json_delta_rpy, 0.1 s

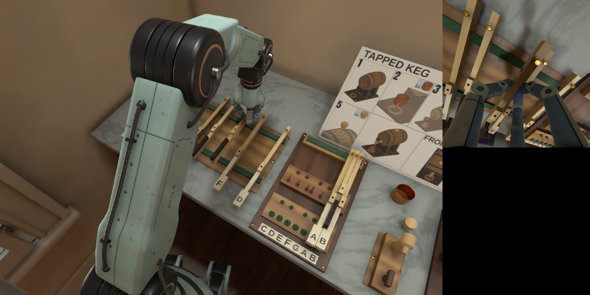R 507 -140 67, -1 0 -100, -38 -92 0, 6, tips 0 -15 146, 5 8 143, -6 7 144. Base. Camera -52 -169 743, 54 12 -84, 17 -98 -2

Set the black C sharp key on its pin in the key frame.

{"arm": {"position": {"x": -3.7, "y": -8.2, "z": 7.0}, "grip": 0.07}}
